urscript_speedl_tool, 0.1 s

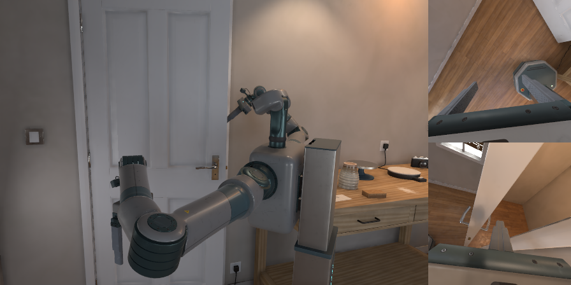R 76 201 1792, -73 67 14, -12 -32 94, 0. L -233 497 849, 0 100 0, 45 0 89, 128. Camera 1476, 0 18 98, 100 -2 0

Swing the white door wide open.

speedl(in_tool([0.088, -0.047, 0.065, 0.12, 0.36, 0.03]), a=5) # right
rq_move(255) # right
speedl(in_tool([0.000, 0.000, 0.000, 0.00, 0.00, 0.00]), a=5) # left
rq_move(0) # left
